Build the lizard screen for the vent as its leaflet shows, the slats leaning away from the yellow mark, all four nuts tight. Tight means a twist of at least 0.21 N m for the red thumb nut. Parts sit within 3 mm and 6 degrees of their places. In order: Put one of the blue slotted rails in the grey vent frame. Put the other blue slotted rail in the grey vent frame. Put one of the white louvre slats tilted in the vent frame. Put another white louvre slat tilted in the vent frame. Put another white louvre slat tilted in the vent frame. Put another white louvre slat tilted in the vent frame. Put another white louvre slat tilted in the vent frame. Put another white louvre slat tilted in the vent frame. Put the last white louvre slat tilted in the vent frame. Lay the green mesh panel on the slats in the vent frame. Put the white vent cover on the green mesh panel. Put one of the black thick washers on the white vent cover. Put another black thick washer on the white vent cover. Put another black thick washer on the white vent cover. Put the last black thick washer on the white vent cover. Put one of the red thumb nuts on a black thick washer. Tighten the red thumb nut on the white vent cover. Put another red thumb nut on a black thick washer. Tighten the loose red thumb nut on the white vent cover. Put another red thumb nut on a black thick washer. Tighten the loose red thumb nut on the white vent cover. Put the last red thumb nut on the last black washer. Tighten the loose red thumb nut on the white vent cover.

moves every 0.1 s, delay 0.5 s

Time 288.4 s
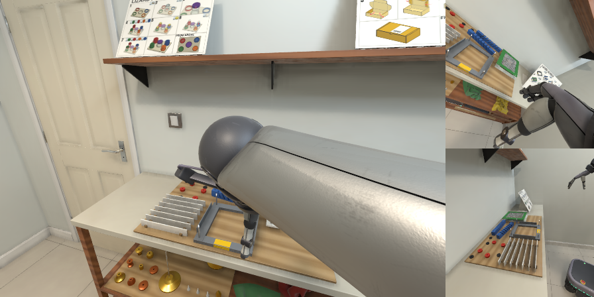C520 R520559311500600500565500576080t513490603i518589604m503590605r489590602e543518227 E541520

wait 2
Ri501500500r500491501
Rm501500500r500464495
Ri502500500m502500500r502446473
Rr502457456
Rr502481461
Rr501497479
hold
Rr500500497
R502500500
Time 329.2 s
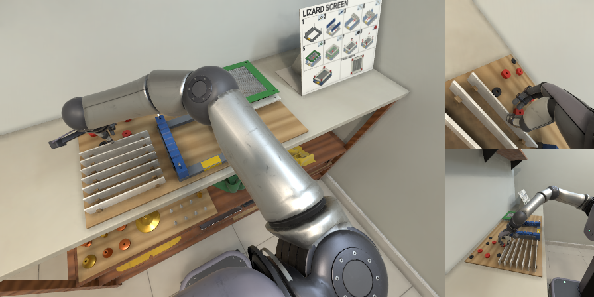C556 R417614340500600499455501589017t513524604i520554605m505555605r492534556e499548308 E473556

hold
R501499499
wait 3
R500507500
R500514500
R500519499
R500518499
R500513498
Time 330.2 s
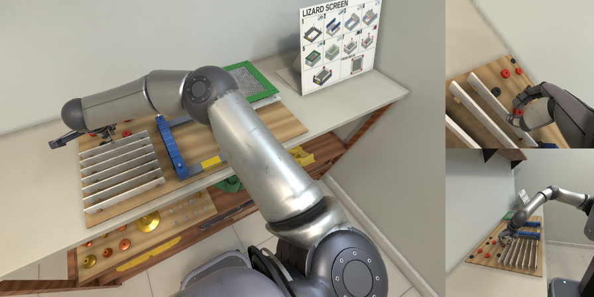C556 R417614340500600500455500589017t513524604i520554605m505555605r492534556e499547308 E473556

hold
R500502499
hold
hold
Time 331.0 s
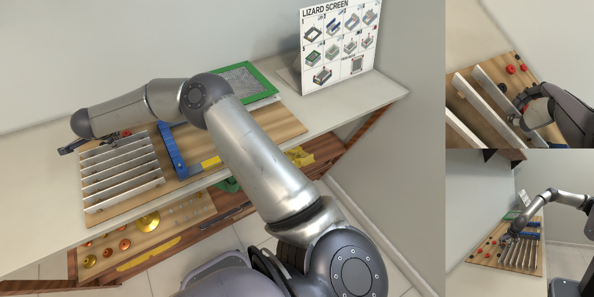C556 R417621340500600500455500589017t513524604i520554605m505555605r492534556e498550308 E473556

Rt500504500i500496500m500496500
Rt500504500i500496500m500496500
Rt500504500i500496500m500496500
Rt500504500i500496500m500496500
Rt500502500i500496500m500496500
Ri500499500m501500500
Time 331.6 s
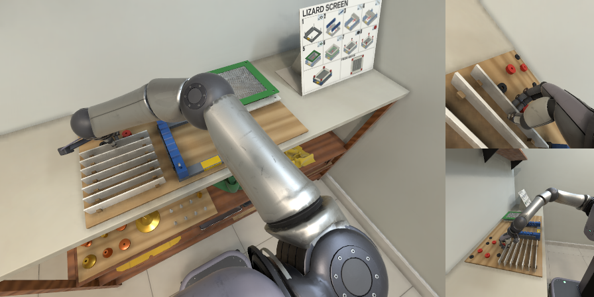C556 R417621340500600500455500589008t513529604i520550605m505550605r492534556e498550308 E473556

Rt500508497i499498499m500498499r500500499
Rt501513495i499496498m500496497r500500497
Rt501515494i499494497m499494496
R500498499
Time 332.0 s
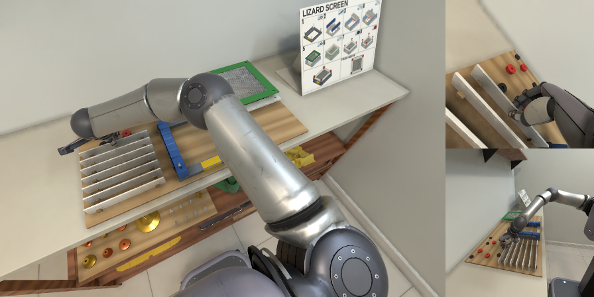C556 R417621340500600500455500589002t513532605i520547605m505547605r492534556e498550308 E473556

R500495499i498493497m499493497r500500498
R500486499r500500498
R500475499r500500498
R502462500e508484500
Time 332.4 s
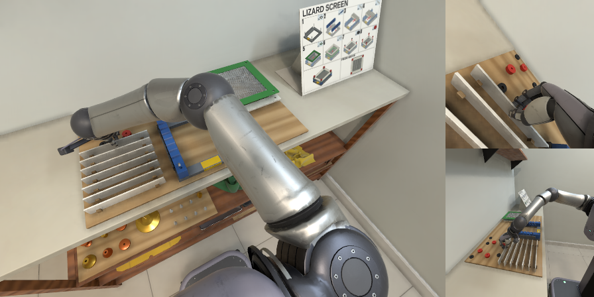C556 R417621340500600500455500589000t513534604i520546605m506546605r492534555e498550308 E473556

R504453501499500500500r500500498e511481500
R512453506497500499500e517481503
R525462513494500497500e524485508
R537475519491500495500r500501498e531491513
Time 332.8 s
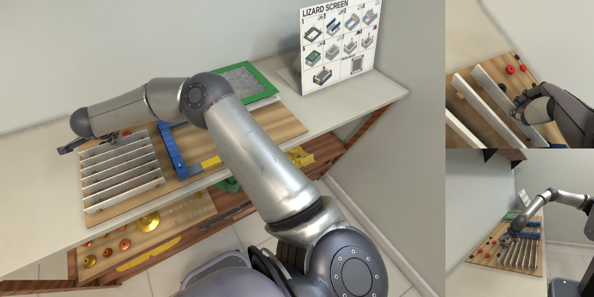C556 R417619340500600500455500589000t513534604i519546605m505546605r492534551e498549308 E473556

R546487524490500494500e535497516
R550494527488500494500
R551498527488500494500
R550499527488500494500r500501499
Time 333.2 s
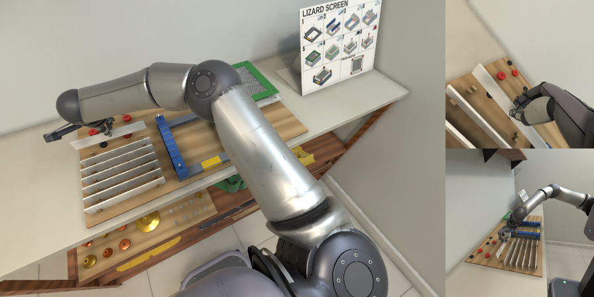C556 R418607341500600499455501589000t513534604i519546605m505546605r492534550e501544308 E473556

R550500527488500494500
R551500527488500494500e527510512
R551500527488500494500e525512511
R551500527488500494500
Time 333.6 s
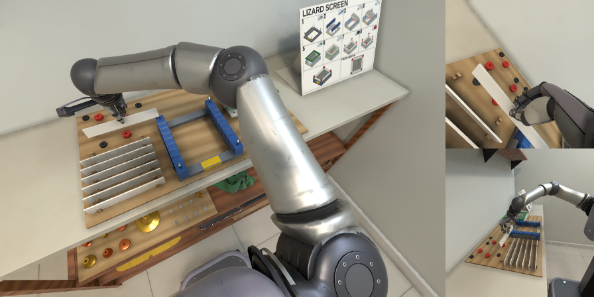C556 R431601348506599489456512589000t513534604i519546605m505546605r492535548e511542313 E473556

R551500527488500494500
R548502526489500494500
R543507523490500494500
R533512517492500496500
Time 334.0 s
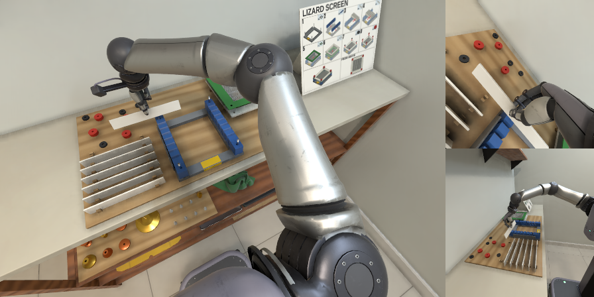C556 R447601356512596476457527586000t513534604i519546605m505546605r492536547e521544317 E473556

R520515510
R509514504
R503508500500500499500
hold
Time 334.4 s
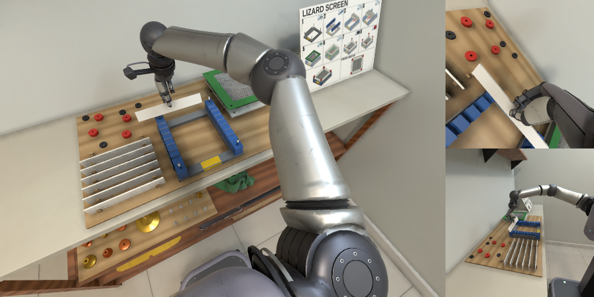C556 R463601365518591463459541582000t513534604i519546605m505546605r492536547e527548319 E473556

hold
hold
hold
hold
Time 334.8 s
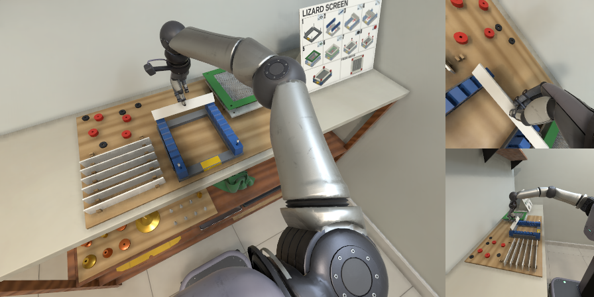C556 R471606369521588457460548578000t513534604i519546605m505546605r492536547e528551320 E473556

hold
R498499498
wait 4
R501503497501498502500
R503508495502496503500
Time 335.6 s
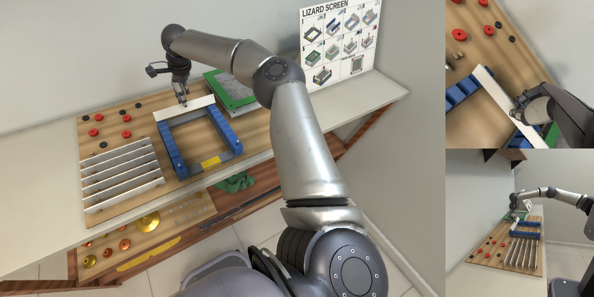C556 R472607369521588457461548579000t513534604i519546605m505546605r492536547e528551320 E473556

R504511494502496503500
R503510494e513505502
R502507495
hold
hold
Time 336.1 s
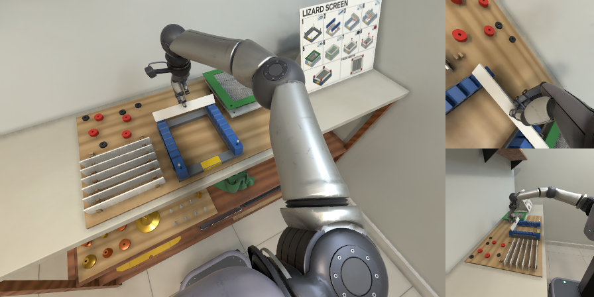C556 R472607369521588458460547579000t513534604i519546605m505546605r492536547e530551321 E473556

hold
hold
R501503496
R502509493
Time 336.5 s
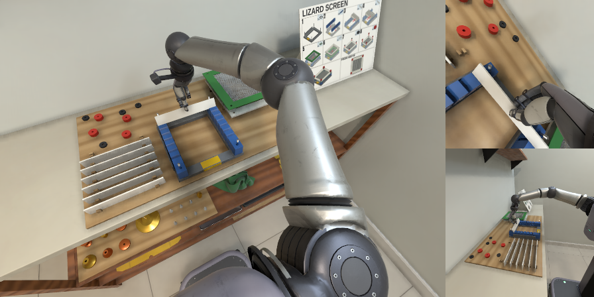C556 R472610368520589460456545578000t513534604i519546605m505546605r492536547e533552321 E473556

R503513491
R503514490
R502510492
hold
